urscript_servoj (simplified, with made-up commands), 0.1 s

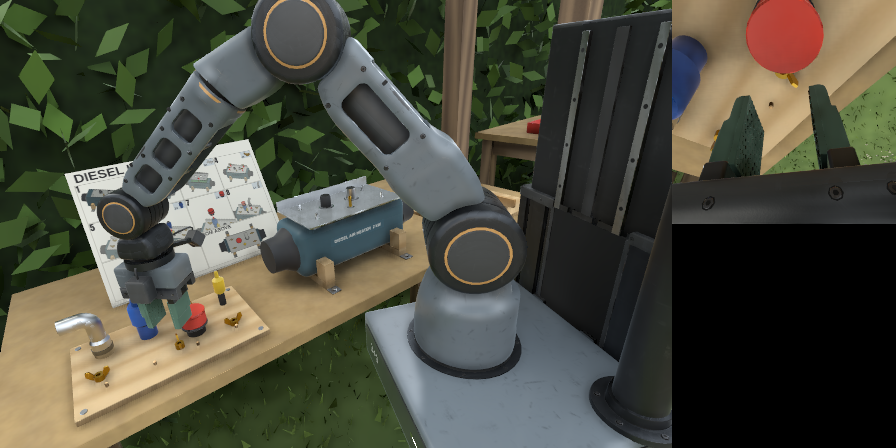R joints 20 31 102 0 48 91, 495 -161 68, 0 0 -100, -93 36 0, 37. Torso joints 412. Base. Camera 308 394 429, -17 -90 -40, -97 22 -8
servoj([0.3552, 0.5389, 1.7717, 0.0008, 0.8355, 1.5852])
rq_move(155)
set_torso([0.412])
set_base([0.000, 0.000, 0.0000])

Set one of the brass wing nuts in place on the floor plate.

servoj([0.3551, 0.5452, 1.7724, 0.0004, 0.8286, 1.5832])
set_base([0.000, 0.000, 0.0002])
